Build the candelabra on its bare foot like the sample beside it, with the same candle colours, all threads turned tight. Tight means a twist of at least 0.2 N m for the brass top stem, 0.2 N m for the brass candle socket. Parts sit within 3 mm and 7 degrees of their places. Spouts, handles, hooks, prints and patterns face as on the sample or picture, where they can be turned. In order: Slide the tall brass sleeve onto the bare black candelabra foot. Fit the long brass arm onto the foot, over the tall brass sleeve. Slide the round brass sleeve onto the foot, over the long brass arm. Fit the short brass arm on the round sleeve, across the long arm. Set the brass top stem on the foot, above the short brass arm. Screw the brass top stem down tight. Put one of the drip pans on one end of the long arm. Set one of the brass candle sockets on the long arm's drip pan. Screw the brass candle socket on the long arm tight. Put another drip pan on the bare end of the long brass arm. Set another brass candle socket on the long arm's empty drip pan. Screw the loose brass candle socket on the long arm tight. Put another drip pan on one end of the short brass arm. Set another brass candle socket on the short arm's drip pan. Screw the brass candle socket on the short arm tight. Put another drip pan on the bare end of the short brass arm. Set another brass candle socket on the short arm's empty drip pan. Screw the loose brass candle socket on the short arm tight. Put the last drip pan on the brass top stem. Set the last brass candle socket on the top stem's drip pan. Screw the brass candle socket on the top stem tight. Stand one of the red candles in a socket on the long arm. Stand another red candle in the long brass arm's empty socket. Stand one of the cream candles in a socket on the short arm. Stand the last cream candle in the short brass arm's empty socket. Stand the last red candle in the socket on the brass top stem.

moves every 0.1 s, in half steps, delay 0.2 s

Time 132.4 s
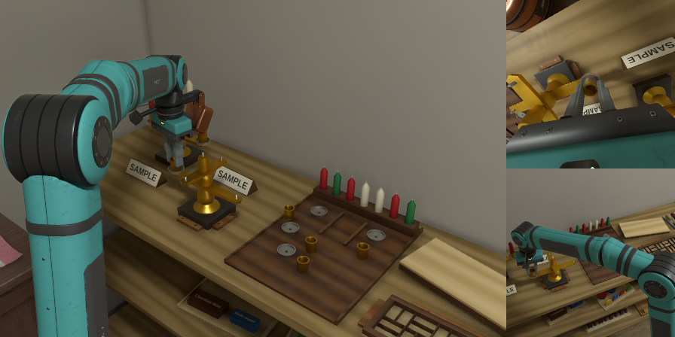C531 R447669541500600500443500582025

R500496498500636500500
R500496498500636500500
R500496498500636500500
R499496498500636500500
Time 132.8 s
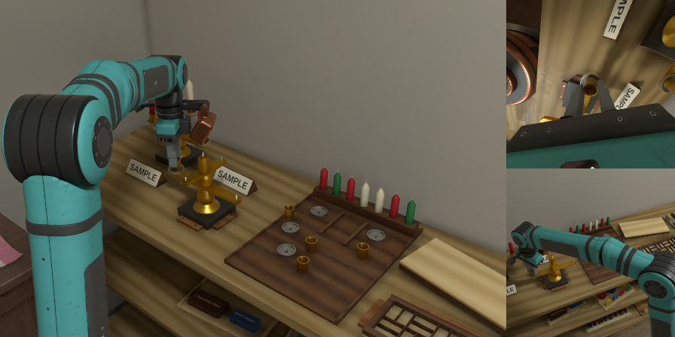C531 R447669541500600500522500597025

R500496497500636500500
R500496497500628500500
R499496497500590500500
hold
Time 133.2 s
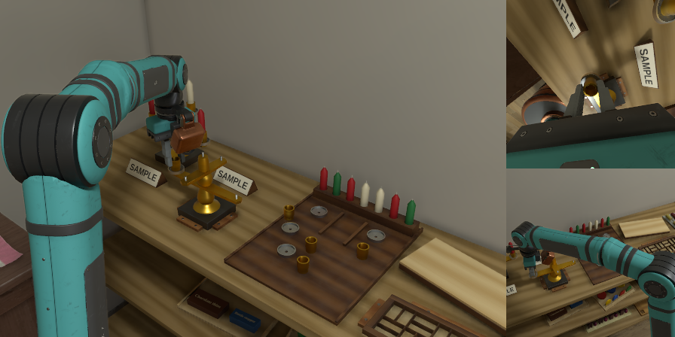C531 R447669541500600500592500540025

hold
hold
hold
R500496498500454500511
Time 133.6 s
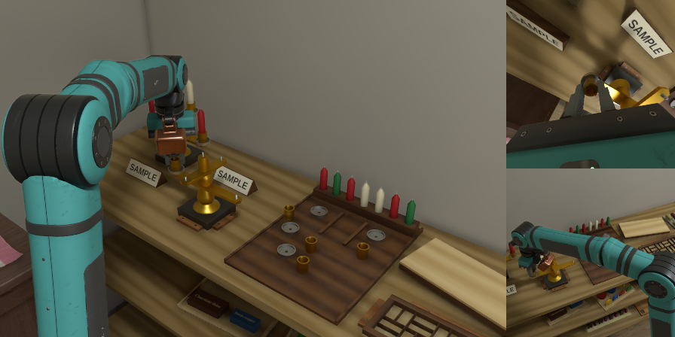C531 R447669541500600500599500511025

R500496498500408500500
R500496498500372500500
R499498497500366500500
R499498497500364500500
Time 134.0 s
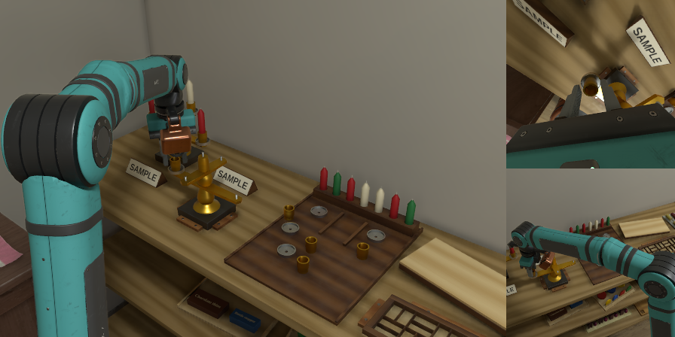C531 R447669541500600500594500534036

R500498497501364499500
R501498497502364499500
R500496496502364499500
R499496496500364500500
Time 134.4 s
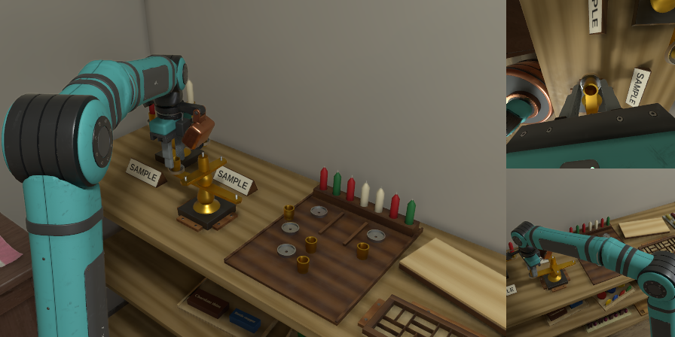C531 R447669541500600500539500592036

R500496498500364500500
R500498498500364500500
R501498498500364500500
R500498497500364500500
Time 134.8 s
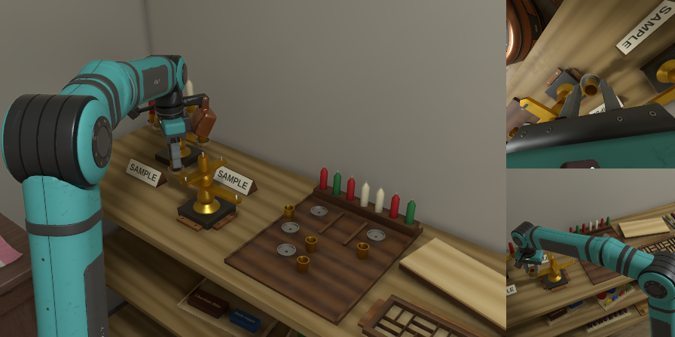C531 R447669541500600500457500590036

R500496497501364502500
R499496498501364502500
R501496498501364502500
R500498498500364500500
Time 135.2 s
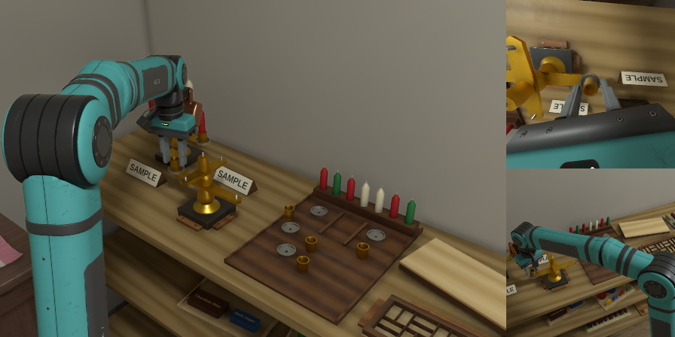C531 R447669541500600500404500529036

R500498496500364500500
R499498497500364500500
R499496497500364500500
R500496497500364500500
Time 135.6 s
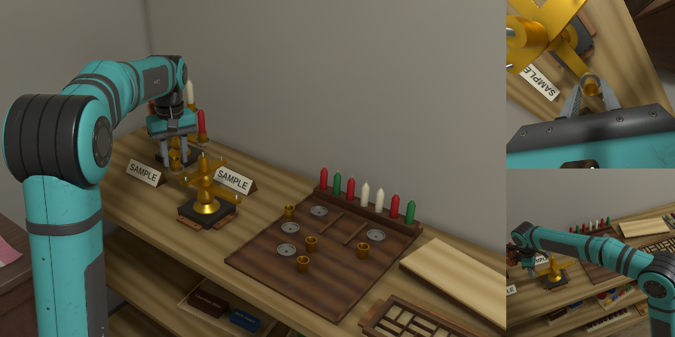C531 R447669541500600500420500440036

R500496497500364500500
R501496497501364502500
R500498498500366500500
R500498498500366500500
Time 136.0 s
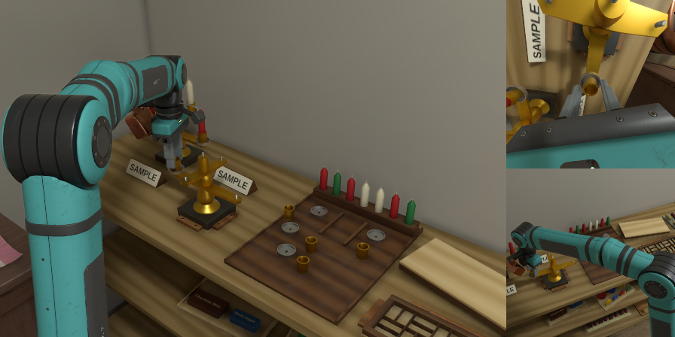C531 R447669541500600500491500400036

R498498498500364500500
R501496498500364500500
R501496498500372500500
R500496497500410500500
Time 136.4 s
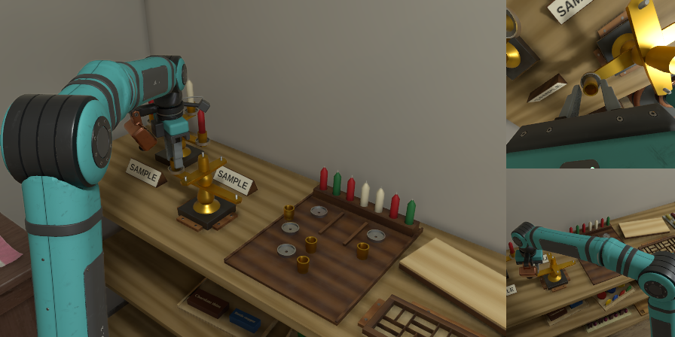C531 R447669541500600500559500419036

hold
hold
hold
hold
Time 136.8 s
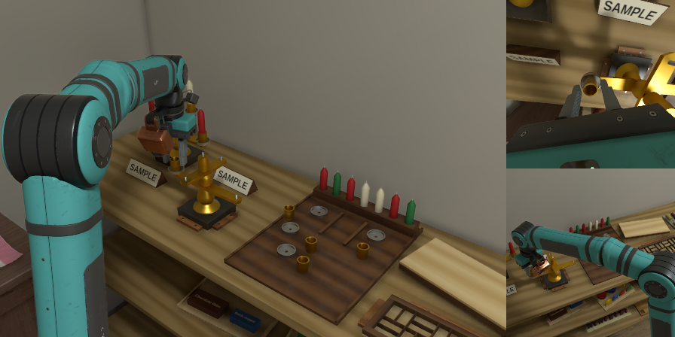C531 R447669541500600500594500467036

R499498498500546500464
R499498498500592500500
R499498498500628500500
R499498498500634500500
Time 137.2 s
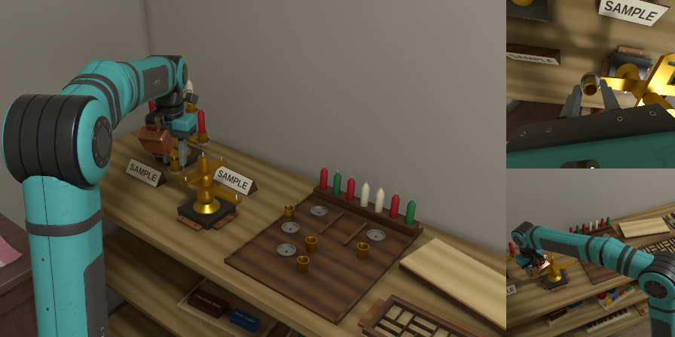C531 R447669541500600500589500455025

R500498497500636500500
R499498497500636500500
R501498498500636500500
R500498498500636500500
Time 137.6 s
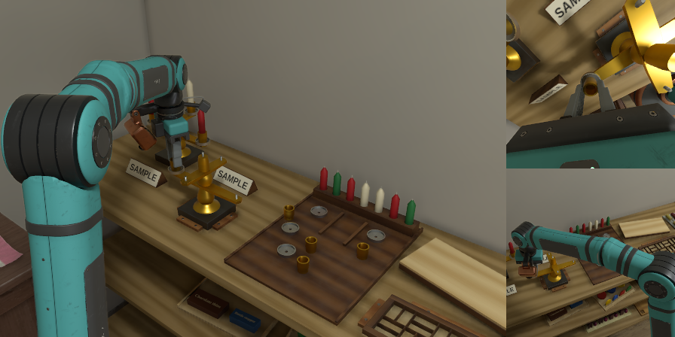C531 R447669541500600500538500408025

R500498498500636500500
R500498498500636500500
R499498498500636500500
R500498497500636500500
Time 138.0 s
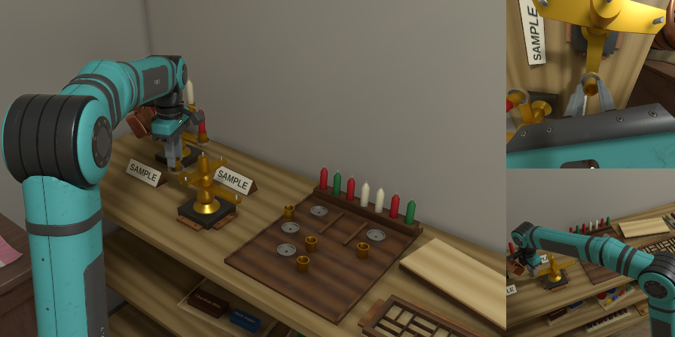C531 R447669541500600500457500410025

R500498497500636500500
R499498497500636500500
R499498498500636500500
R500498498500636500500
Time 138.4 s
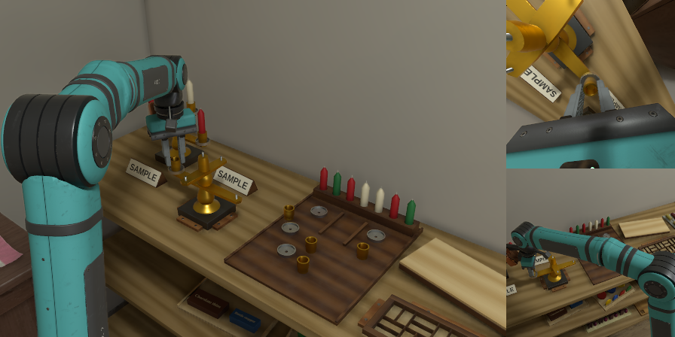C531 R447669541500600500402500481025

R500498498500636500500
R499498498500636500500
R499498498500636500500
R500498497500636500500
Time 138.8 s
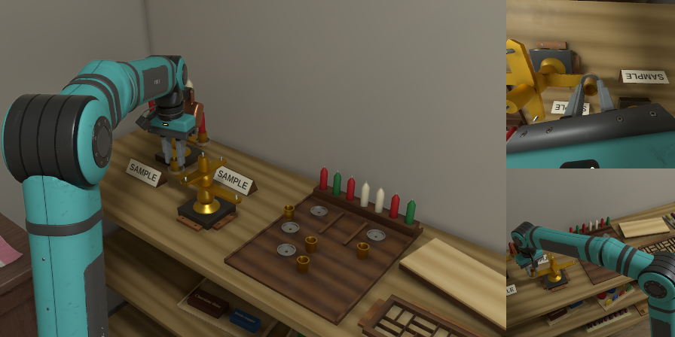C531 R447669541500600500414500552025

R500498497500636500500
R499498497500636500500
R498498498500636500500
R500498498500636500500
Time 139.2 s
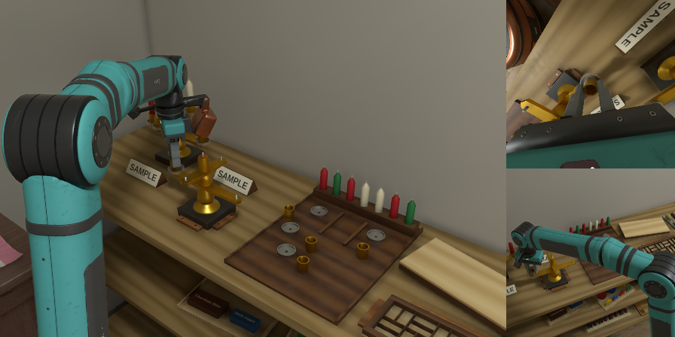C531 R447669541500600500481500598025

R500498498500636500500
R499498498500636500500
R499498498500636500500
R500498497500628500500
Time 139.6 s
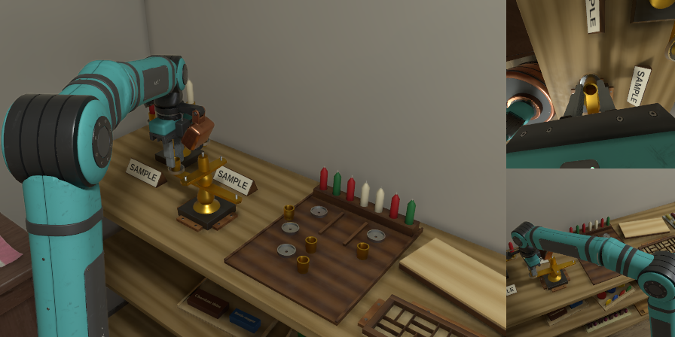C531 R447669541500600500560500580025

R499498497500590500500
hold
hold
hold
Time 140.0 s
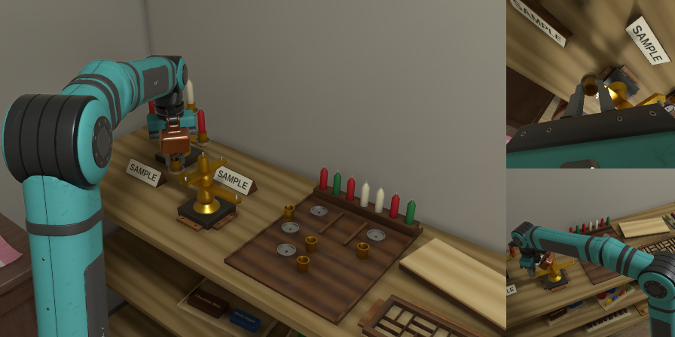C531 R447670541500600500599500517025

hold
R500498498500456500511
R500498498500410500500
R500496498500376500500
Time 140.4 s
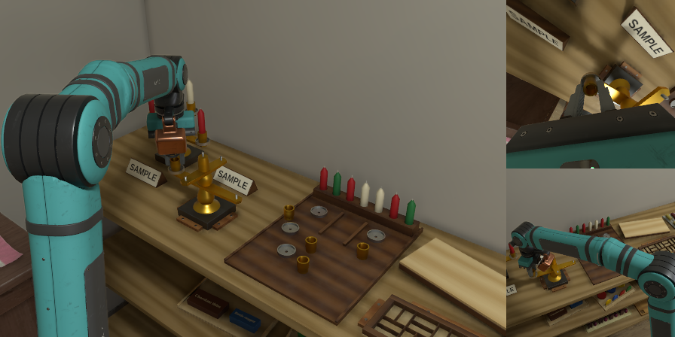C531 R447670541500600500599500512025

R499496497500370500500
R499496497500370500500
R500498497500368500500
R500496497502368499500
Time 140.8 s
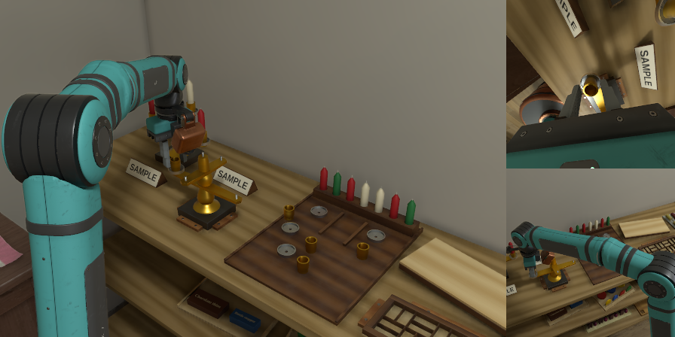C531 R447670541500600499567500574036

R501496497502368499500
R500496498502370500500
R500498498500370500500
R500498498500368500500
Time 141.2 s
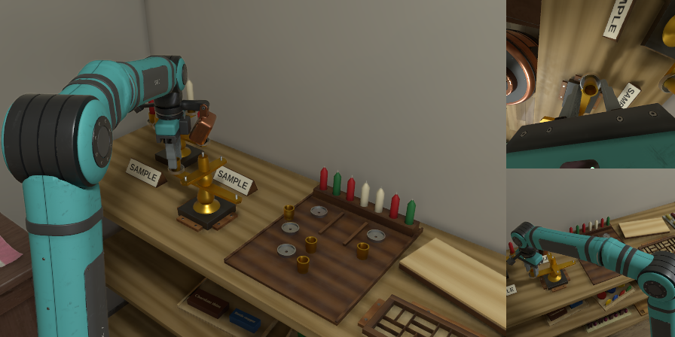C531 R447669541500600500502500600036

R499498497500368500500
R499496497500368500500
R500496497500368500500
R501496497500368500500
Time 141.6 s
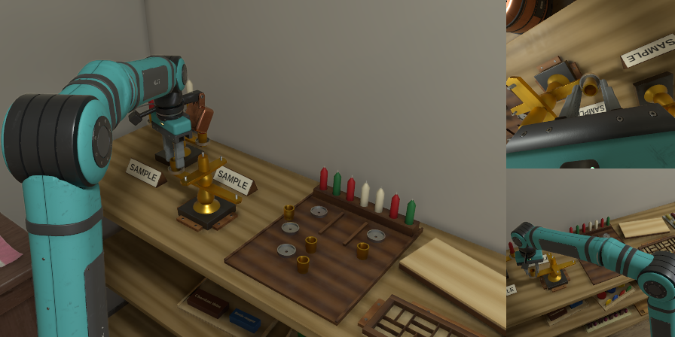C531 R447670541500600500429500571036

R501498497501370502500
R500498498500370502500
R500496498500370500500
R500496498500368500500
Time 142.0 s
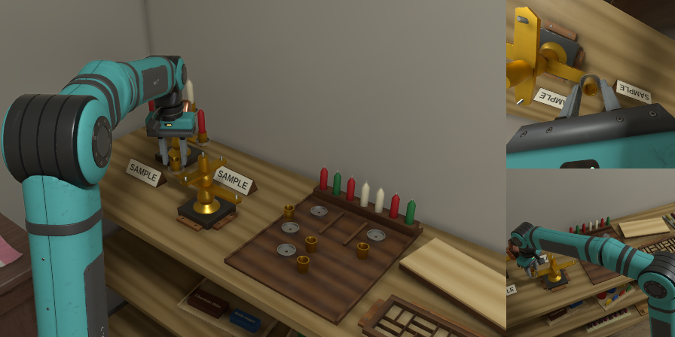C531 R447670541500600500400500498036

R500496496500376500500
R501498496500412500500
R500498497
hold
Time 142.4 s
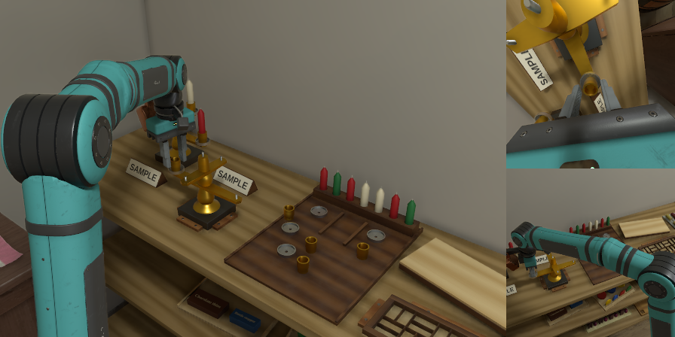C531 R447670541500600500432500427036

hold
hold
R501496497500542500464
R501496497500584500500
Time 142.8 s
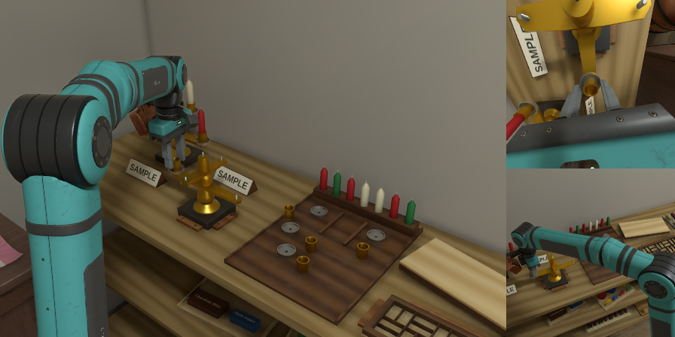C531 R447670541500600500447500415036

R500496497500616500500
R500498497500622500500
R500498497500622500500
R499498497500622500500
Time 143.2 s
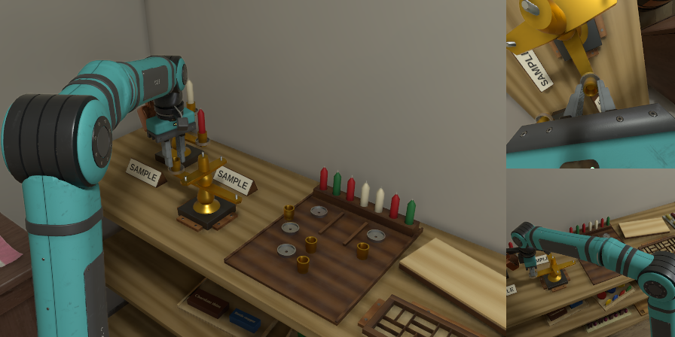C531 R447670541500600500418500442026

R499498498500624500500
R500498498500624500500
R500498498500624500500
R499498498500622500500
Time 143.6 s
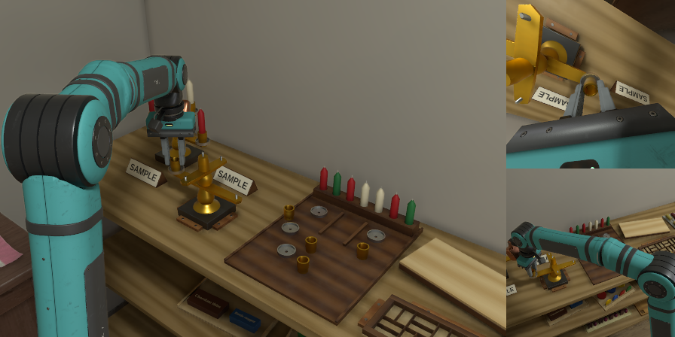C531 R447670541500600500401500514026

R499498498500622500500
R500498497500622500500
R500498497500622500500
R499498497500616500500
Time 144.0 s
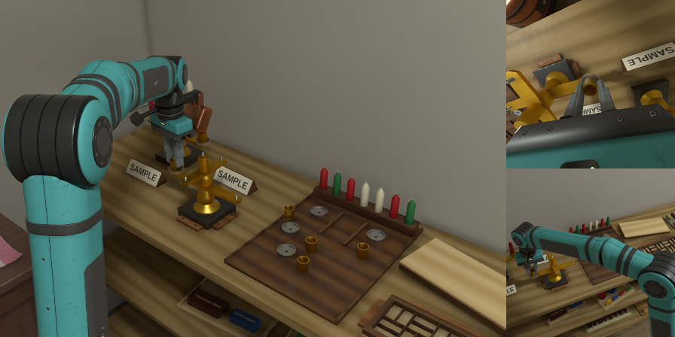C531 R447670541500600500437500578026

R499498497500582500500
hold
hold
R500496498500502500500
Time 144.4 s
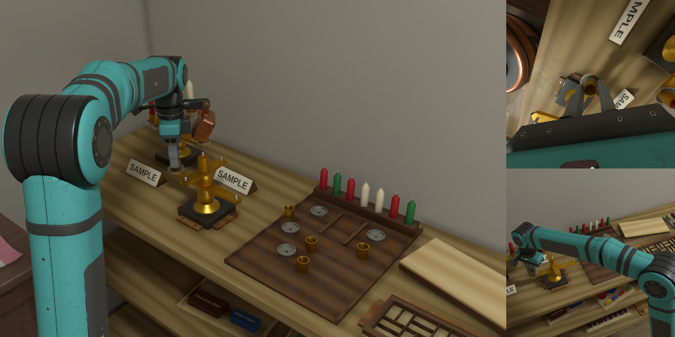C531 R447670541500600500501500600026

hold
hold
R502496498500538500500
R502496498500576500500
R500496498500604500500
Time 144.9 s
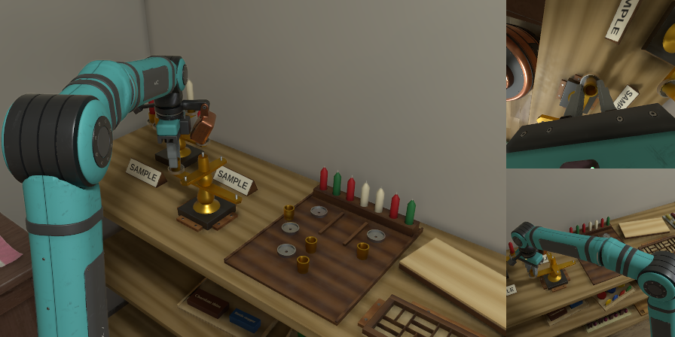C531 R447670541500600500506500600025

R500496498500606498500
R499498498499576498500
hold
hold
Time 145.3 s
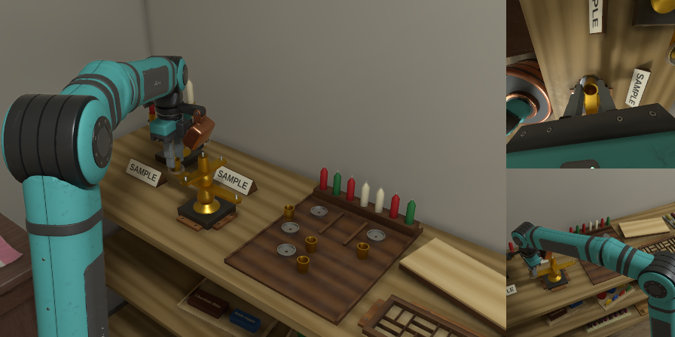C531 R447670541500600500554500584026

hold
hold
R500498497501534501500
R500498497501560501500
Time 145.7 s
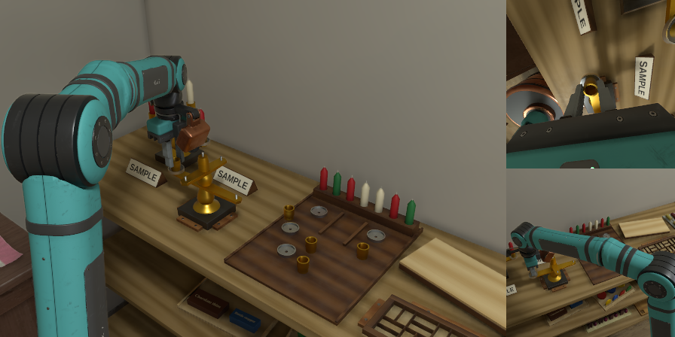C531 R447670541500600500567500574025

R500498497500558500500
R500496497500532500500
hold
hold
